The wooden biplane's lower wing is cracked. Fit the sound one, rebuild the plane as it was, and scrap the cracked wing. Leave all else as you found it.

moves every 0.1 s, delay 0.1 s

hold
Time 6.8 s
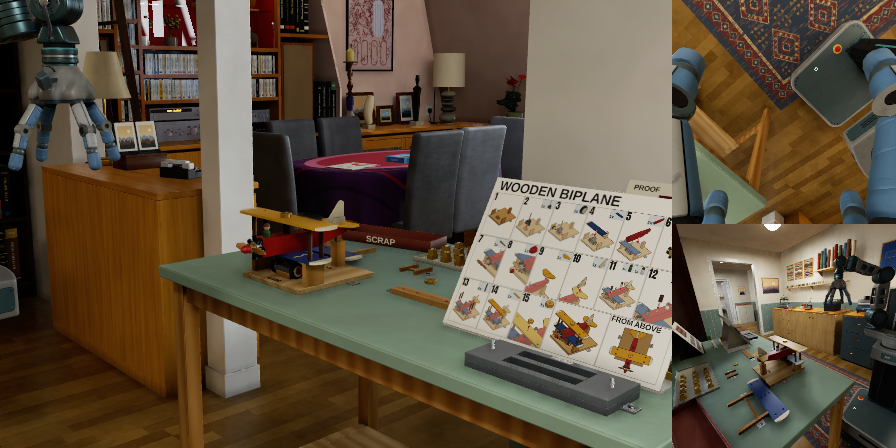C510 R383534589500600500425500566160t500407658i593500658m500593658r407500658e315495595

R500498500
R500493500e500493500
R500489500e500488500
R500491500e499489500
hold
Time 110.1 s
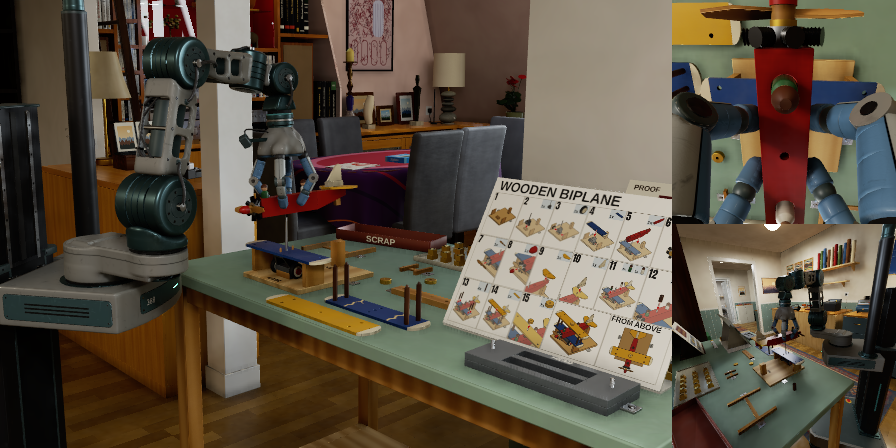C510 R472566671506600494503506600050t500466656i535500657m500535657r466500657e427493617

R500504500
R500504500
R500504500
hold
hold
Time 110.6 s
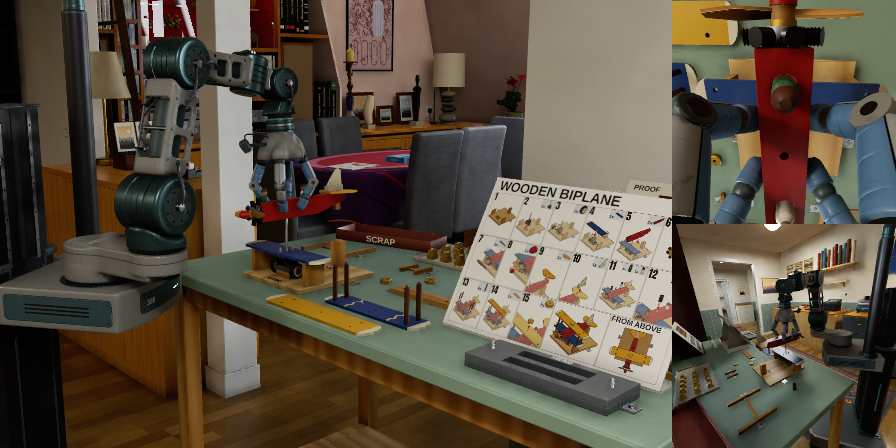C510 R472569671506600494503506600050t500466656i535500657m500535657r466500657e427493617

hold
R500503499501500501500
R501508498502500502500
R502514498503500502500
R502519498504500503500
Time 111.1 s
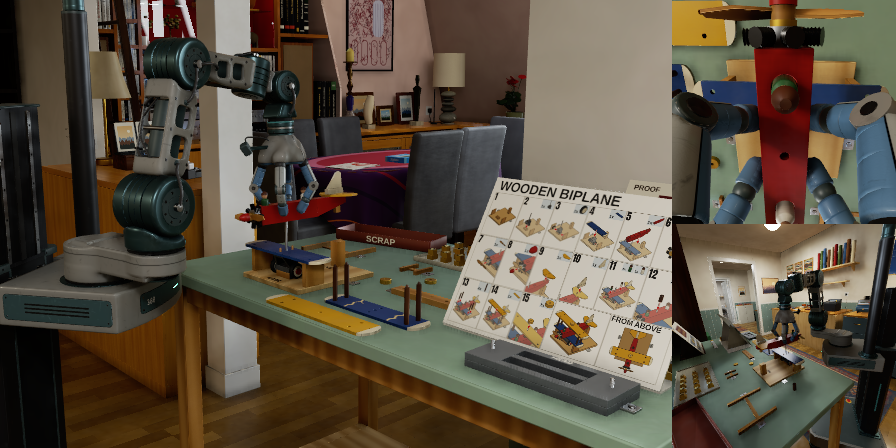C510 R472571671504600495503505600050t500466656i535500657m500535657r466500657e427494617

R501522498504500503500
R501523498
R500520499t500517494i471501487m501471487r528501487
R500517500501500500500i471501487m501471487r528501487e501506502
R500513500i471501487m501471487r528501487
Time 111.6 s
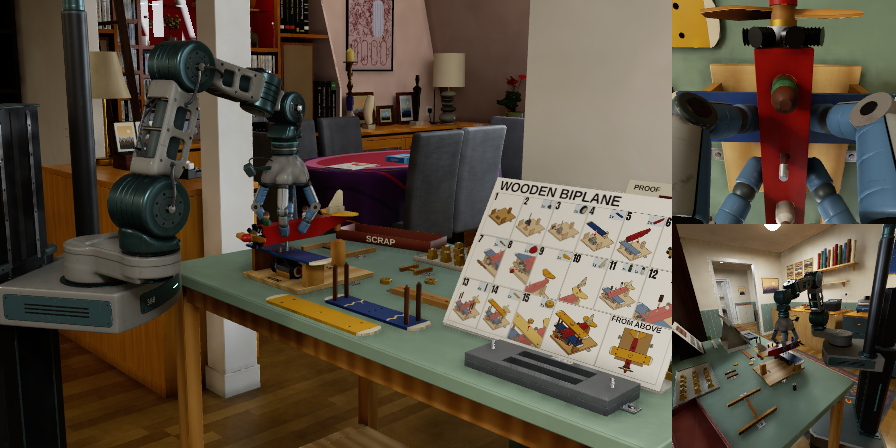C510 R473581670501600499503501600050t500466656i535500657m500535657r466500657e429495617

R499509499i471501487m501471487r528501487
R500505500i471501487m501471487r528501487
R500504500i471501487m501471487r528501487
Ri471501487m501471487r528501487
Ri471501487m501471487r528501487
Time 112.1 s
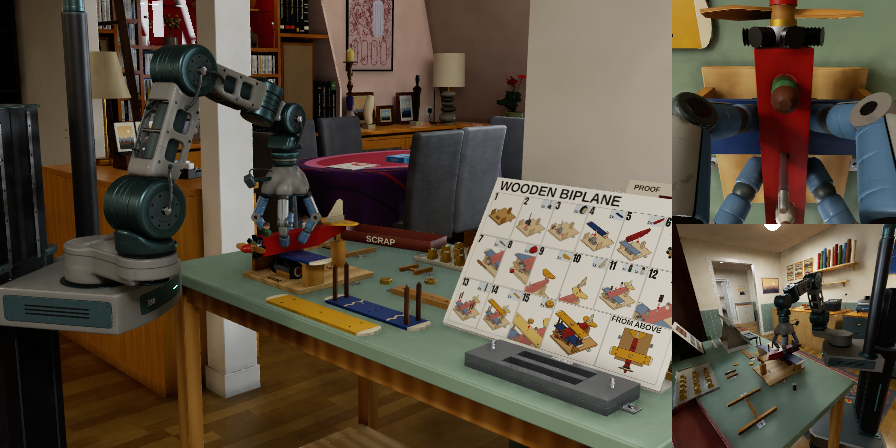C510 R473587670501600500503500600050t500466656i534500657m500535657r466500657e430497617

Ri471501487m501471487r528501487
Ri471501487m502471487r528501487
Ri471501487m502471487r528501487
R500500500t500509497i485500494m501485494r515500494
Rt500501500i499500500m500501500r501500500
Rt500498500i502500500m500502500r498500500
Rt500496500i504500500m500504500r496500500
Rt500494500i506500500m500505500r493500500
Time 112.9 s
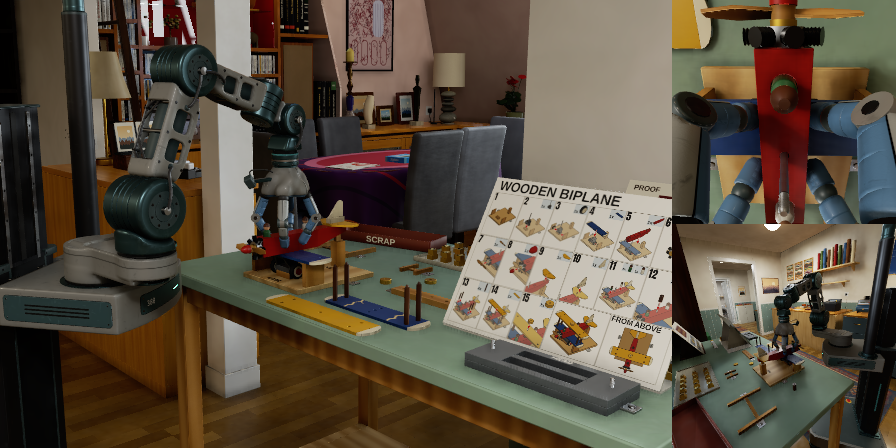C510 R473587670501600500503500600055t500463657i537500657m500537657r464500657e430497617

Rt500493500i507500500m500506500r493500500
Ri505500500
Rt500498500i502500500m500502500r498500500
R500495500
R500487500
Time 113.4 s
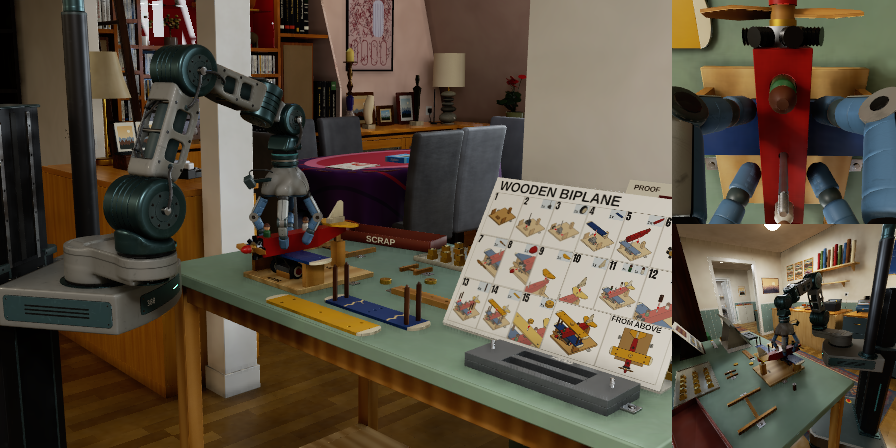C510 R473587670501600500503500600068t500456657i543500657m500543657r457500657e430497617

R500473500
R500458500
R499451501t500510500i489500500m500489500r511500500
R499453504
R497468514t500511500i489500500m500489500r511500500
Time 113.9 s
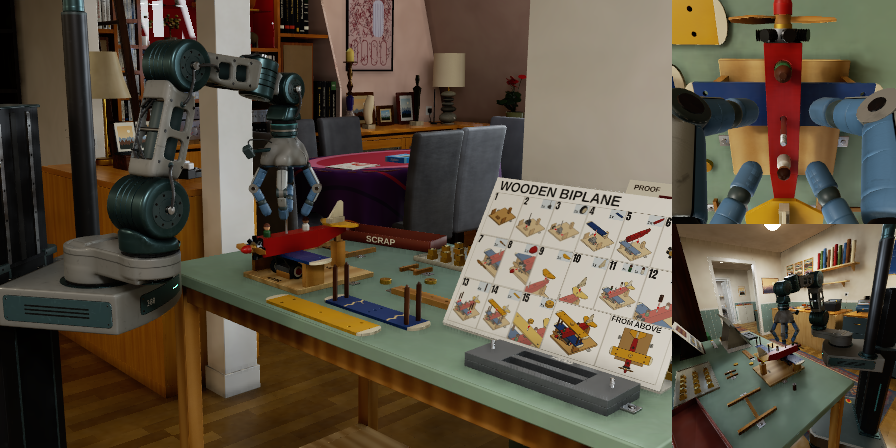C510 R472569670501600501503499600058t500461657i539500657m500539657r461500657e427494614

R494489528t500507500i493500500m500493500r507500500
R491510540499500501500t500504499i493500498m500493498r507500498
R489523547t500503500i497500500m500497500r503500500
R489530547t500503501i496500501m500497501r503500501
R489534546i498500501m500498501r502500501
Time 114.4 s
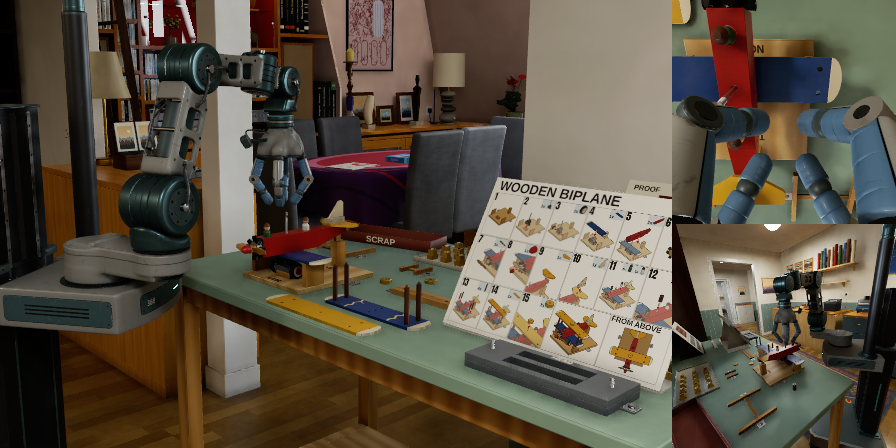C510 R469568686500600499503501600039t500471656i528500656m500528656r472500656e431496625

R490537544t500502500i496500499m500496499r505500499
R490538543t500511496i483500493m500483493r517500493e509518536
R490537543t500501500i500500501m500500501r500500501e508520537
R490536542i504500502m500503502r496500502e507521538
R491531536i508500503
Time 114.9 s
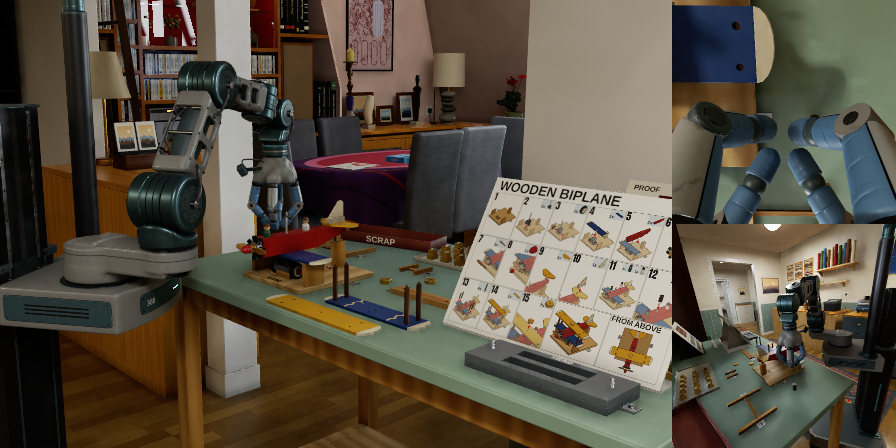C510 R462588711500600499503501600024t500477656i520500655m500520655r480500655e436504645

R494523526i504500501m500504501
R497513515
hold
hold
hold
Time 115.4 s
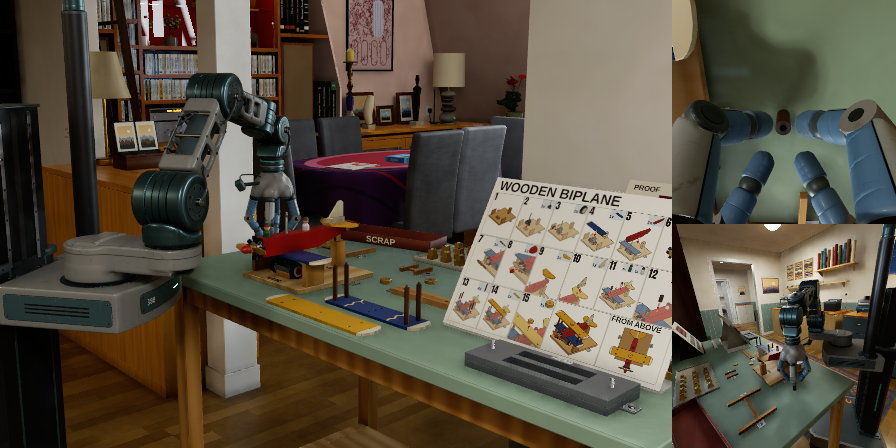C510 R460597721500600500503500600033t500474657i526500657m500526657r474500658e437510656

R500500500
hold
hold
R500507499t500501499i498500499m500498499r503500499
R499514499t500504498i493500497m500493497r508500497
R499519499t500501500i499500500m500499500r502500500
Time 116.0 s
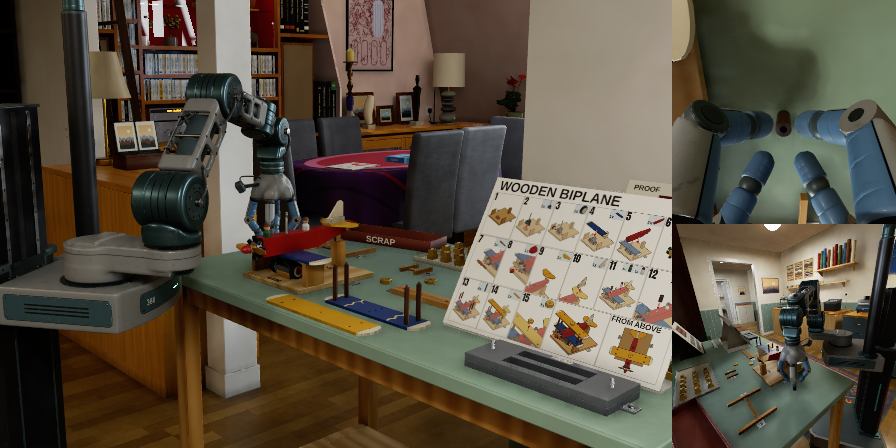C510 R460599721500600500503500600032t500475657i525500657m500526657r475500657e437510656

R500520500t500503499i495500498m500495498r505500498
R500514500t500505498i492500497m500492497r507500497
R500507500t500502501i499500501m500499501r500500501
R500502500t500499501i501500501m500501501r500500501
Rt500498502i504500503m500504503r496500503
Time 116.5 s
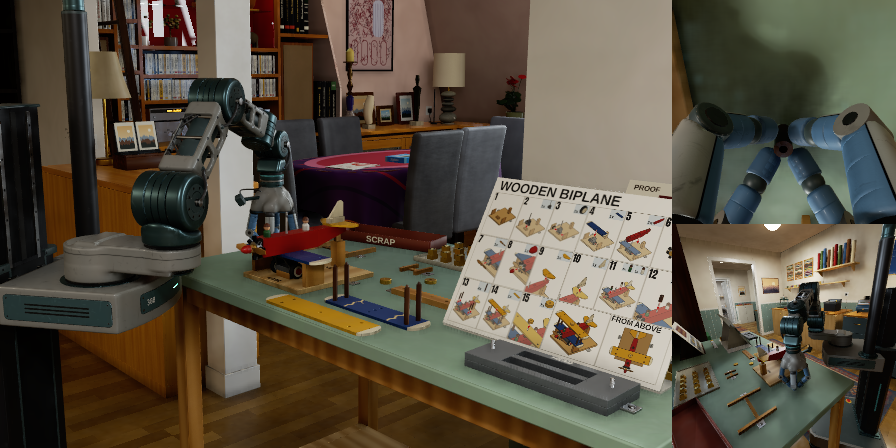C510 R460606721500600500503500600021t500479656i519500655m500519655r481500656e438512658

Rt500501500i498500500m500498500r502500500
Rt500503501i498500501m500498501r503500501
Rt500504501i497500501m500497501
Rt500504501i497500501m500497501r504500501
Rt500506499i496500500m500496500r505500500
Rt500506499i495500500m500495500r505500500
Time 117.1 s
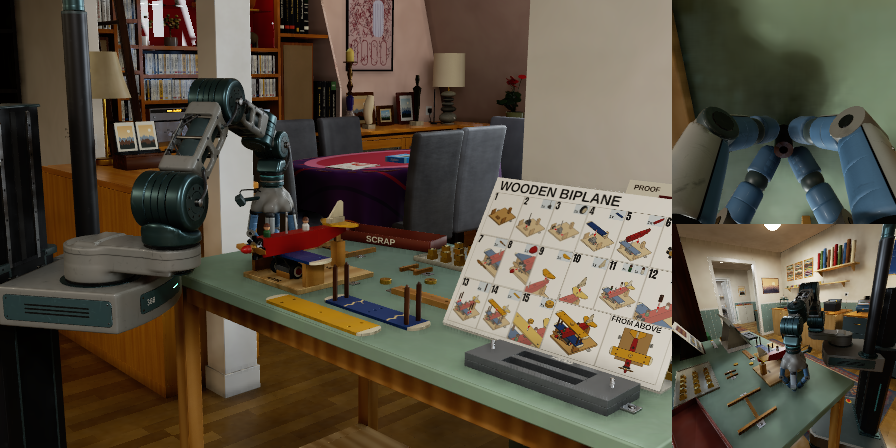C510 R460606721500600500503500600018t500482658i518500657m500518657r483500658e438512658

Rt500506500i499500500m500495500r501500500
Rt500502499i496500498m500497498r504500498
Rt500505497i491500495m500492495r510500495
Rt500508494i486500492m500487492r514500492
Ri487500493
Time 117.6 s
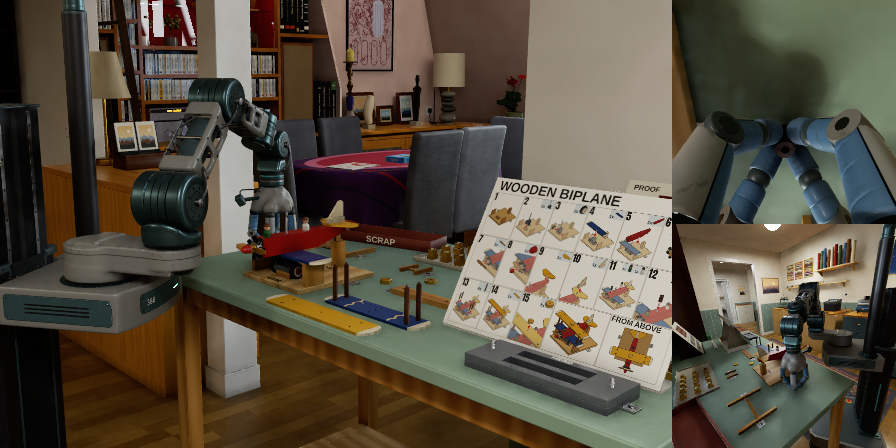C510 R460606721500600500503500600013t500485658i517500658m500516658r485500658e438512658

Rt500507496
Rr512500494
hold
hold
R500492500
R500483499
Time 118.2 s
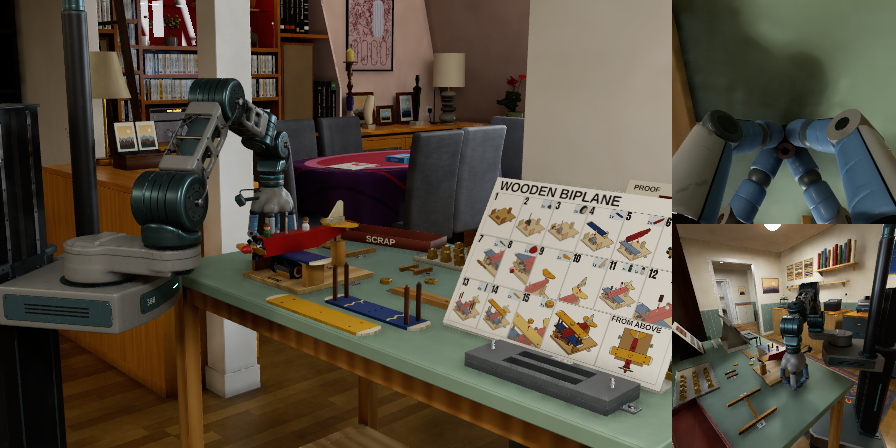C510 R460606721500600500503500600010t500486656i515500657m500515657r486500657e438512658

R501469496
R502459491
R505456480
R507461468501500499500
R509466459
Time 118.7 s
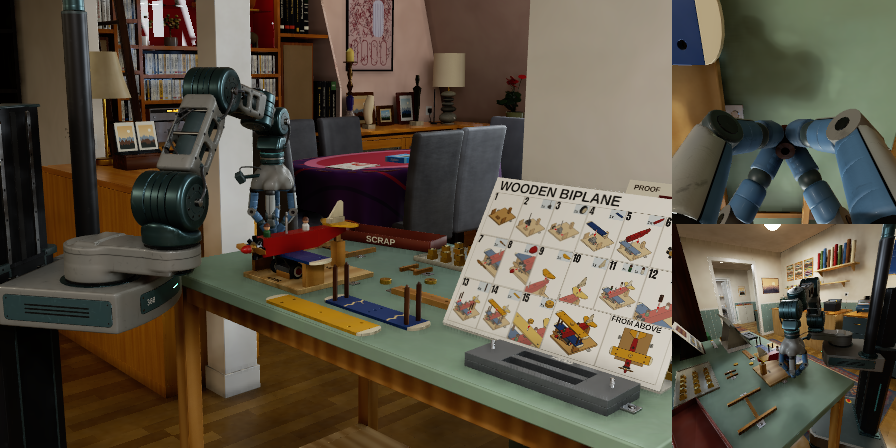C510 R461590717500600500503500600010t500486656i515500657m500515657r486500657e437506651

R509468456501500499500
R510470457
R510470457500500499500
R511469456500500499500
R510470456500501499500
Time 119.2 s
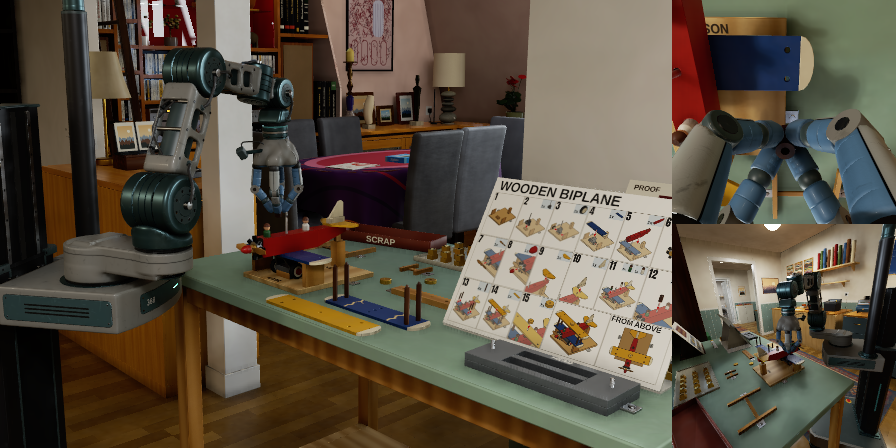C510 R466573695503600503503497600010t500486656i515500657m500515657r486500657e432497629

R510471457501501499500
R510474460501500499500
R508487466
R506501475
R503511487499500499500
